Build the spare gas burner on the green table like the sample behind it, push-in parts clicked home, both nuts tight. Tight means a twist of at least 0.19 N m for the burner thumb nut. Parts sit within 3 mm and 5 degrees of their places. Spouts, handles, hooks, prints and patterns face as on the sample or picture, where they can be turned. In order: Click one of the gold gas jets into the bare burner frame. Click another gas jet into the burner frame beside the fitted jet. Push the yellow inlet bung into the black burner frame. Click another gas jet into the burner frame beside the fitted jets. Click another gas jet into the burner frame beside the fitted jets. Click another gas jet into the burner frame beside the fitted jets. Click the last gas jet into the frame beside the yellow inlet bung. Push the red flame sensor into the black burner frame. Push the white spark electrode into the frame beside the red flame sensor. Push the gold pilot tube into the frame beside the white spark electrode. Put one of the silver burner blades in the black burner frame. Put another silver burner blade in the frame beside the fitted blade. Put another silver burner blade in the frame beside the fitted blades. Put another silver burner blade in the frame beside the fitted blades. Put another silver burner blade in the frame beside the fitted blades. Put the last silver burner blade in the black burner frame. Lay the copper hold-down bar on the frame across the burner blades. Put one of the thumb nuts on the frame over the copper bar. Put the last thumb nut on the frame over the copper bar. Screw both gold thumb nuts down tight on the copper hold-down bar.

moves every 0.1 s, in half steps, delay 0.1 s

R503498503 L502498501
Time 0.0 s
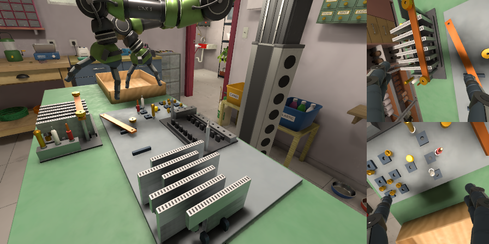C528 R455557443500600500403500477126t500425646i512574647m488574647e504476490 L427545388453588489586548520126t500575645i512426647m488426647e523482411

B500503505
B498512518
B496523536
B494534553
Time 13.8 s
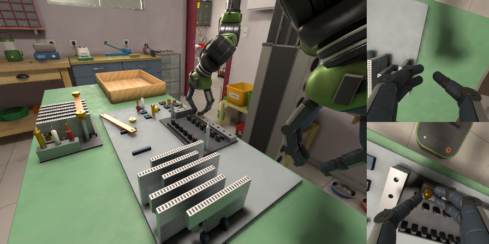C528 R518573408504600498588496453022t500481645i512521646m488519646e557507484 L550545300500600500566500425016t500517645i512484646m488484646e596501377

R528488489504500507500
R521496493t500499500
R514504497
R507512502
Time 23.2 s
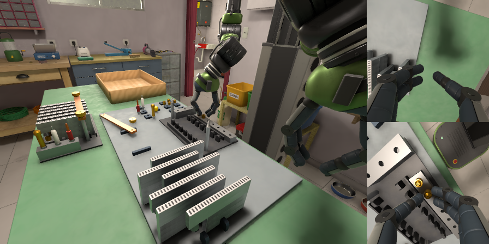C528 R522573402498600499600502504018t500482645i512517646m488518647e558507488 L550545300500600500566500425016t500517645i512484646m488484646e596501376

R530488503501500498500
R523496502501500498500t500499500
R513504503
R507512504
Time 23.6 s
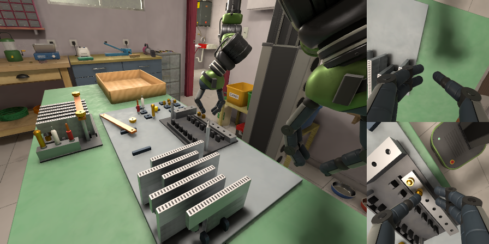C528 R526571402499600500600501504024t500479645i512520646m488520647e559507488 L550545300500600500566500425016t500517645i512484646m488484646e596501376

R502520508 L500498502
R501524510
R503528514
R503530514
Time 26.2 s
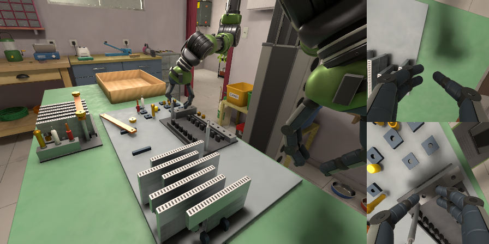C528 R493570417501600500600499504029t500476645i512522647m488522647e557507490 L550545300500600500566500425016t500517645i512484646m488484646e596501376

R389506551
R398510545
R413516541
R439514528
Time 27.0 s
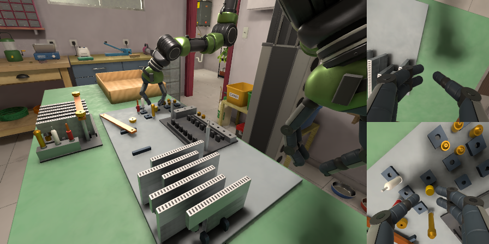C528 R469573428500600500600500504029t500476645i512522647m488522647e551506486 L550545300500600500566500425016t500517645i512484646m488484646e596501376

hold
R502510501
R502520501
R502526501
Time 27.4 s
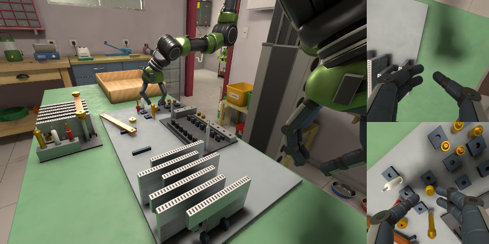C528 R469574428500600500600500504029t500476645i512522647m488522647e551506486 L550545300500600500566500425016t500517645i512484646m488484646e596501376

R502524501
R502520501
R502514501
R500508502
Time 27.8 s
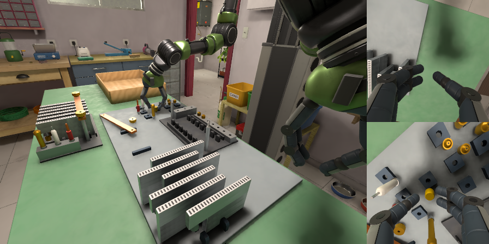C528 R469578428500600500600500504029t500476645i512522647m488522647e550506486 L550545300500600500566500425016t500517645i512484646m488484646e596501376

hold
hold
hold
Rt500505500i500495500m500495500
hold
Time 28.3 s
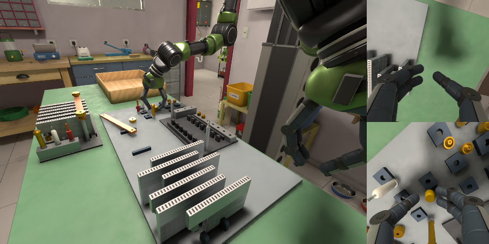C528 R469579428500600500600500504029t500476645i512522647m488522647e550506486 L550545300500600500566500425016t500517645i512484646m488484646e596501376

Rt500505500i500495500m500495500
Rt500505500i500495500m500495500
Rt500505500i500495500m500495500
Rt500505500i500495500m500495500
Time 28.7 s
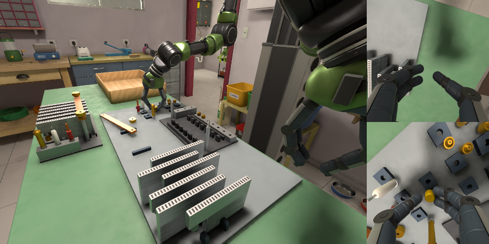C528 R469579428500600500600500504017t500482645i512517647m488517647e550506486 L550545300500600500566500425016t500517645i512484646m488484646e596501376

Rt500505500i500495500m500495500
Rt500499500i500495500m500498500
Rt500504498i500497498m500496498
Rt500509496i500494497m500493497
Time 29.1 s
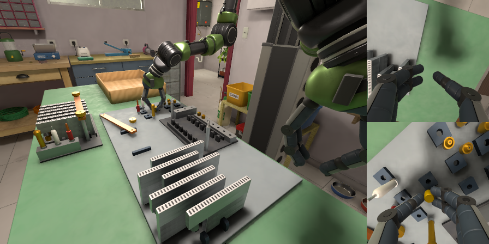C528 R469579428500600500600500504011t500485646i512513647m488513647e550506486 L550545300500600500566500425016t500517645i512484646m488484646e596501376

Rt500513495i500493497m500492497
Rt500509497i500495498m500494498
R502484501i500494498
R502456501t500508497i500493497m500493497
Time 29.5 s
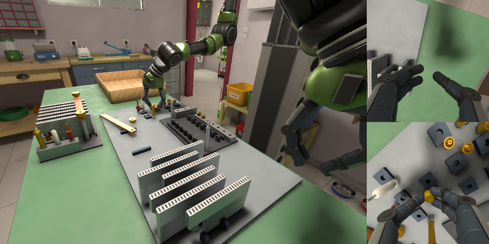C528 R469579428500600500600500504008t500487645i512512646m488513647e550506486 L550545300500600500566500425016t500517645i512484646m488484646e596501376

R509424496
R521398486t500509496
R542394471m500492497
R564406453t500510496i500492497m500491497
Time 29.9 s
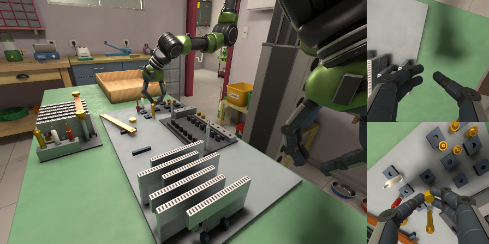C528 R470569428500600500600500504008t500487645i512512646m488513646e552507487 L550545300500600500566500425016t500517645i512484646m488484646e596501376

R585430437t500511495i500491496m500490496
R599456425501500498500
R604476422
R605488419
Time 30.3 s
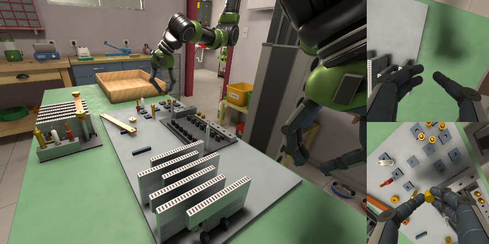C528 R482556418499600500600501504008t500487644i512512646m488513646e554507486 L550545300500600500566500425016t500517645i512484646m488484646e596501376

R607492419499500496500
R607494419
R607494419
R607494419
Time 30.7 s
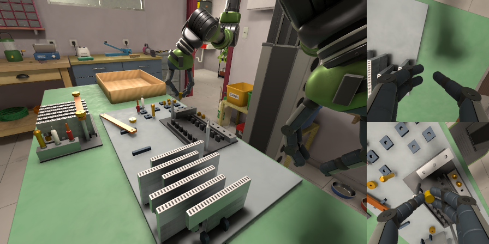C528 R500554403501600500600499504008t500488644i512512646m488513646e554506482 L550545300500600500566500425016t500517645i512484646m488484646e596501376

R607494419500500498500
R607494419
R606500421
R606508421499500496500
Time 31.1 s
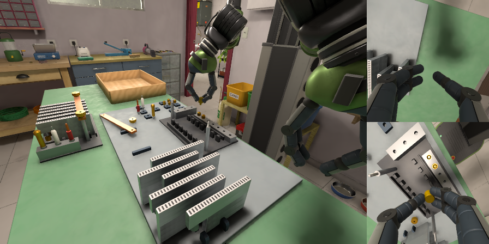C528 R518553389501600500600499504008t500488644i512512646m488513646e555505473 L550545300500600500566500425016t500517645i512484646m488484646e596501376

R599528427
R588554434
R568574450
R544584470
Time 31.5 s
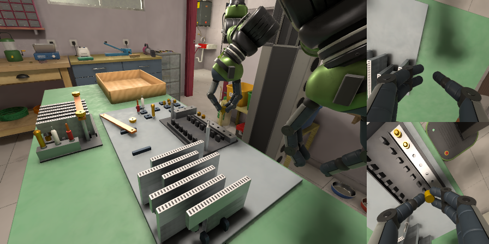C528 R534558376502600500600498504008t500488644i512512646m488513646e558502462 L550545300500600500566500425016t500517645i512484646m488484646e596501376

R522570488
R508544500
hold
hold
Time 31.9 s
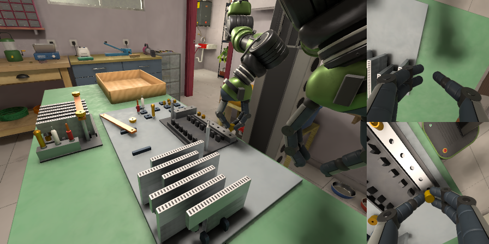C528 R540570371503600500600497504008t500488644i512512646m488513646e559500457 L550545300500600500566500425016t500517645i512484646m488484646e596501377

hold
hold
R499504502499500496500
R497510503498500492500
R497512503
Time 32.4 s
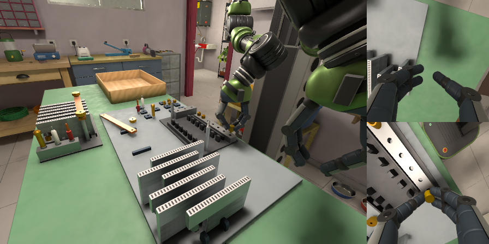C528 R540571371503600500600497504008t500488644i512512646m488513646e559500457 L550545300500600500566500425016t500517645i512484646m488484646e596501376

R499512502
R500510502
R502510501
hold
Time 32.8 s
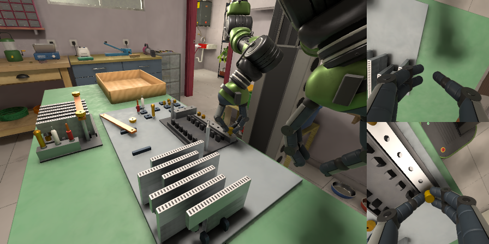C528 R540573371506600499600494504008t500488644i512512646m488513646e558500457 L550545300500600500566500425016t500517645i512484646m488484646e596501376

hold
hold
R499510504t500513495i500489496m500487495
R500516506t500520490i500483493m500481491
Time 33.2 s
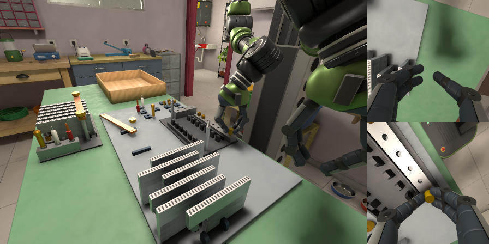C528 R540573371506600499600494504007t500488644i512512646m488513646e558500457 L550545300500600500566500425016t500517645i512484646m488484646e596501376

R500522508t500521489i500482492m500480490
R501526510
R499528511
R499530513t500521489m500482492
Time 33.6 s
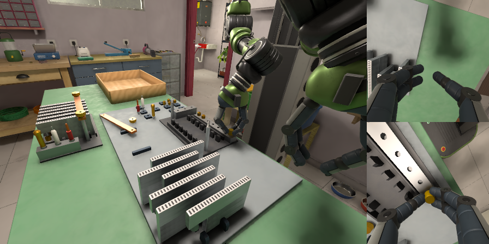C528 R540575371506600499600494504006t500489644i512511645m488512646e558499457 L550545300500600500566500425016t500517645i512484646m488484646e596501376

R499526511
R501520510
R500510506
R501500504
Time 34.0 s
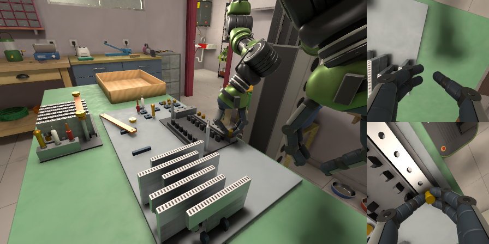C528 R540576371506600498600494504006t500489643i512512645m488512645e558499457 L550545300500600500566500425016t500517645i512484646m488484646e596501376

R500498502
hold
hold
hold
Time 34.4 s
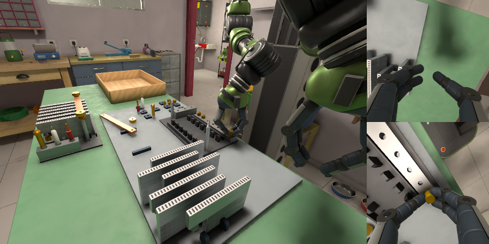C528 R540576371506600499600494503006t500489643i512512646m488513646e558500457 L550545300500600500566500425016t500517645i512484646m488484646e596501376

R501498504t500511496i500490497m500490497
Rt500501500i500500501m500499500
Rt500499500i500501500m500501500
R501494504t500498499i500503499m500502499
R498472507t500497499i500504499m500503499
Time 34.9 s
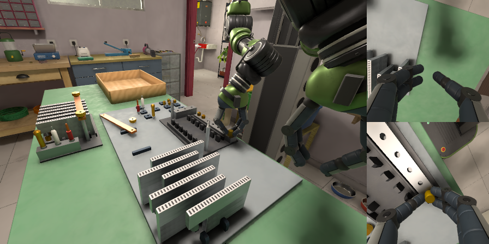C528 R540575371506600499600494504010t500487644i512513646m488514646e558500457 L550545300500600500566500425016t500517645i512484646m488484646e596501376

R492446517t500497500m500503500
R473432540500504500500t500498500m500503500
R455436567500506500500t500497501i500503501
R438456590500510502500t500496501m500502500
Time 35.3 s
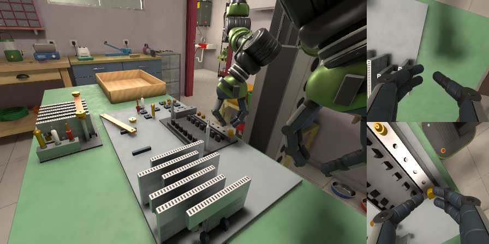C528 R537567375506600499600494503016t500484644i512517646m488518646e558501461 L550545300500600500566500425016t500517645i512484646m488484646e596501376

R431476602500510502500t500496502i500503501
R428496607500512502500t500497501m500501500
R427504610500512502500t500498501m500501501
R427510610501514504500
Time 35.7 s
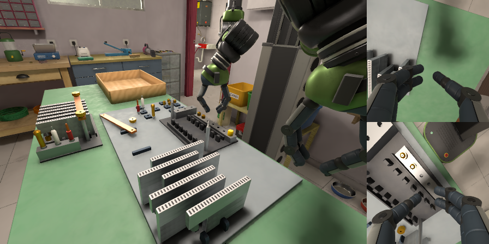C528 R526563391505600499600495497022t500480645i512520647m488519646e557505475 L550545300500600500566500425016t500517645i512484646m488484646e596501376

R426510608501514504500
R428510607501514504500
R428510607501514504500
R427510610501514504500
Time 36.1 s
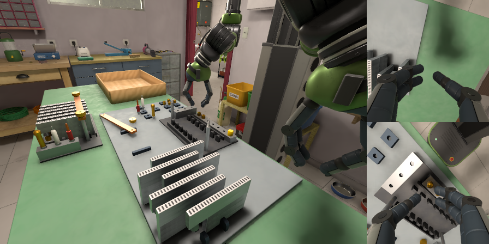C528 R514565409504600498599496489024t500479645i512520647m488520647e558507488 L550545300500600500566500425016t500517645i512484646m488484646e596501376

R427510610503516503500
R427510610503516503500
R428510607501514504500
R428510607501514504500
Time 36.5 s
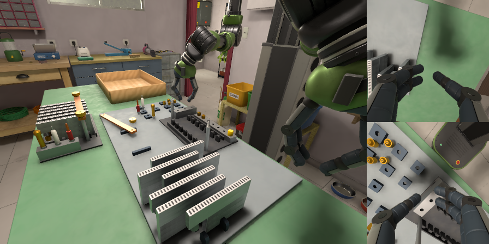C528 R501567428503600499598497480024t500479645i512520647m488520647e562507498 L550545300500600500566500425016t500517645i512484646m488484646e596501376

R428512607501512504500
R428514605503512503500
R429518603503510503500
R440526588501510504500
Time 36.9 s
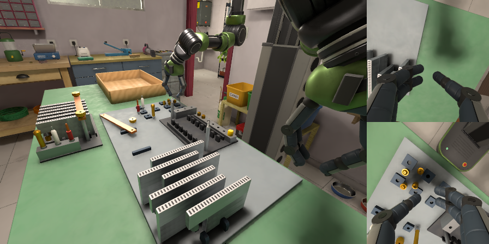C528 R489569446501600499596499473024t500479645i512520647m488520647e567507501 L550545300500600500566500425016t500517645i512484646m488484646e596501376

R454532570
R474526544500504502500
R487514522
hold
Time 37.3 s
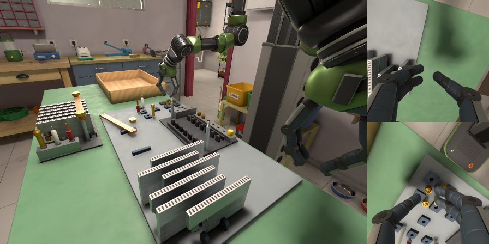C528 R482574457500600499595499469024t500479645i512520647m488520647e569506500 L550545300500600500566500425016t500517645i512484646m488484646e596501376

hold
hold
R502508500
R502518500
R502524501
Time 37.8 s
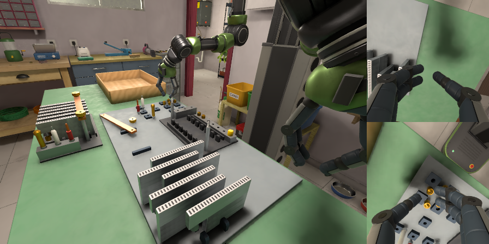C528 R481574457500600500595500469024t500479645i512520647m488520647e569507500 L550545300500600500566500425016t500517645i512484646m488484646e596501376

R502526501
R502520501
R502514501
hold
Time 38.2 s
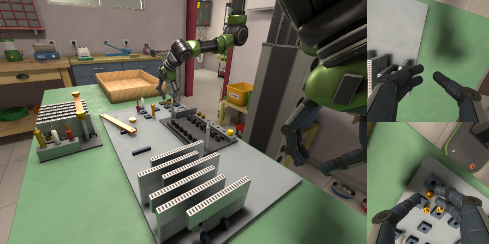C528 R482578457500600500595500469024t500479645i512520647m488520647e568507500 L550545300500600500566500425016t500517645i512484646m488484646e596501376

R500502502
hold
hold
Rt500505500i500495500m500494500
hold
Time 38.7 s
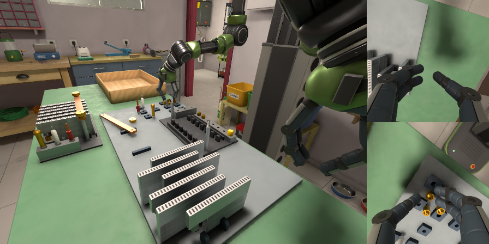C528 R482579457500600500595500469023t500479645i512520647m488520647e568507500 L550545300500600500566500425016t500517645i512484646m488484646e596501376

Rt500505500i500495500m500494500
Rt500505500i500495500m500494500
Rt500505500i500495500m500494500
Rt500505500i500495500m500494500
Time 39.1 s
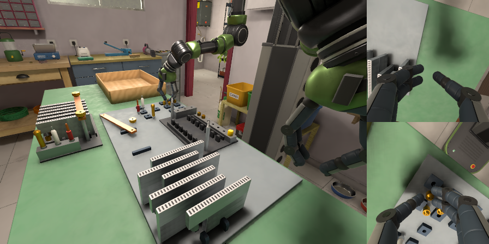C528 R482579457500600500595500469010t500486646i512514647m488513647e568507500 L550545300500600500566500425016t500517645i512484646m488484646e596501376

Rt500505500i500494500m500494500
Rt500502499i500498499m500498499
Rt500505498i500496498m500496498
Rt500508496i500494497m500494497
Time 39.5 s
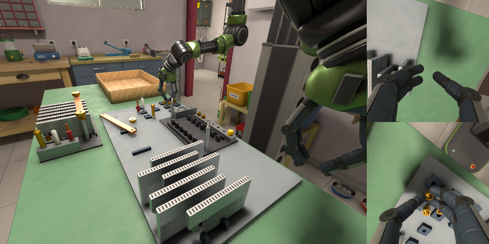C528 R482579457500600500595500469006t500488646i512511647m488509647e568507500 L550545300500600500566500425016t500517645i512484646m488484646e596501376

R503486497t500509496i500493497m500493497
R509464487500498500500t500509496i500493497m500493497
R526448466500496500500
R548446438500492500500
